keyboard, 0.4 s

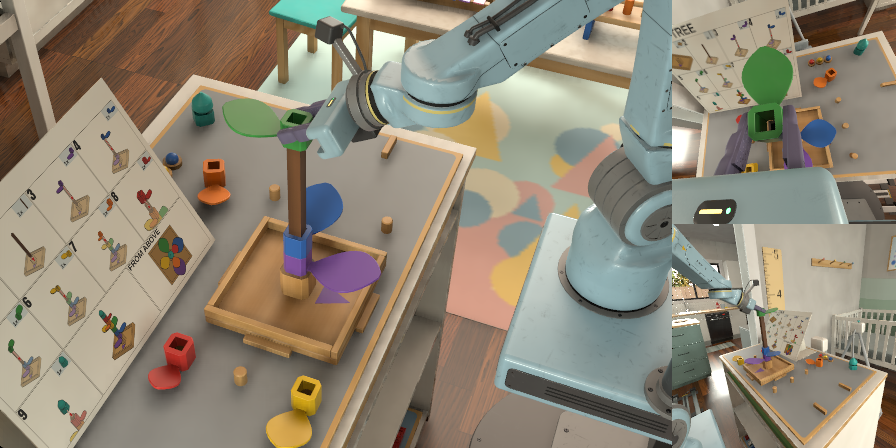R -33 711 888, -80 51 32, 37 1 93, 33. Base. Camera 1036, 1 71 70, 100 -1 0

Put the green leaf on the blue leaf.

> f33 w2 x33
